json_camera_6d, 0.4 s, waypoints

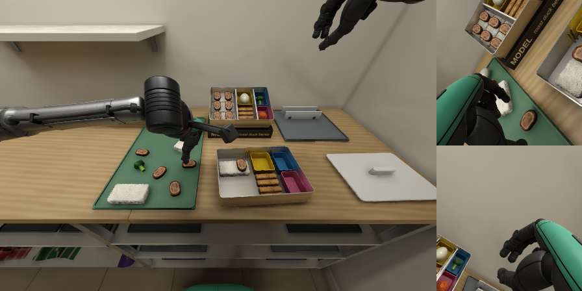R 218 -223 303, 0 22 98, 0 -98 22, 14, tips 15 32 124, 24 62 126, 7 62 125, -10 40 66, -21 40 59. L -76 13 421, -19 68 70, -24 66 -71, 41, tips 15 -8 124, 15 -85 125, 6 -43 74, -10 -40 66, -21 -40 59. Base. Head 0 34. Camera 401, 0 -74 -67
{"right": {"position": [0.218, -0.223, 0.303], "rotation": [-1.000, 0.000, -0.003, 0.000, -0.975, 0.221], "gripper": 0.014, "thumb": [0.015, 0.032, 0.124], "index": [0.024, 0.062, 0.126], "middle": [0.007, 0.062, 0.125], "ring": [-0.010, 0.040, 0.066], "little": [-0.021, 0.040, 0.059]}, "left": {"position": [-0.076, 0.013, 0.421], "rotation": [0.952, 0.305, -0.034, -0.237, 0.663, -0.710], "gripper": 0.041, "thumb": [0.015, -0.008, 0.124], "index": [0.015, -0.085, 0.125], "middle": [0.006, -0.043, 0.074], "ring": [-0.010, -0.040, 0.066], "little": [-0.021, -0.040, 0.059]}, "base": [0.000, 0.000, 0.000], "head": [-0.006, 0.591]}

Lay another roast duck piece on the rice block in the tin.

{"right": {"position": [0.218, -0.223, 0.303], "rotation": [-1.000, 0.000, -0.002, 0.000, -0.975, 0.221], "gripper": 0.015, "thumb": [0.015, 0.031, 0.125], "index": [0.024, 0.062, 0.126], "middle": [0.007, 0.061, 0.126], "ring": [-0.010, 0.040, 0.066], "little": [-0.021, 0.040, 0.059]}, "left": {"position": [-0.183, 0.029, 0.423], "rotation": [0.883, 0.435, -0.174, -0.431, 0.608, -0.667], "gripper": 0.041, "thumb": [0.014, -0.008, 0.124], "index": [0.015, -0.086, 0.125], "middle": [0.006, -0.043, 0.074], "ring": [-0.010, -0.040, 0.066], "little": [-0.021, -0.040, 0.059]}, "base": [0.000, 0.000, 0.000], "head": [-0.005, 0.590]}
